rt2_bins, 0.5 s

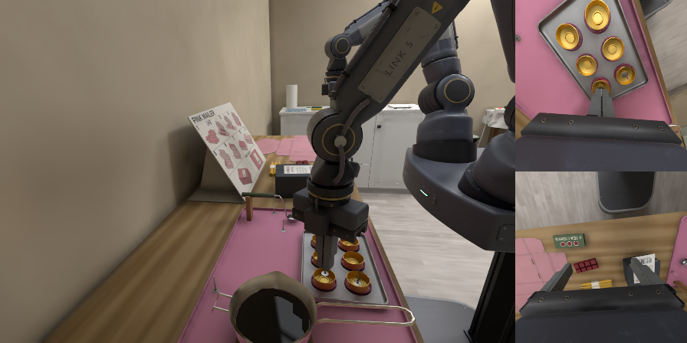R 379 -234 216, 0 0 -100, 0 100 0, 110. L 425 326 56, 0 0 -100, -83 56 0, 1. Base. Camera 455 705 361, 20 -92 -35, -98 -20 -5

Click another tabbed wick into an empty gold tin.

0 128 128 128 128 128 128 0 129 129 116 128 128 128 255 128 128 128
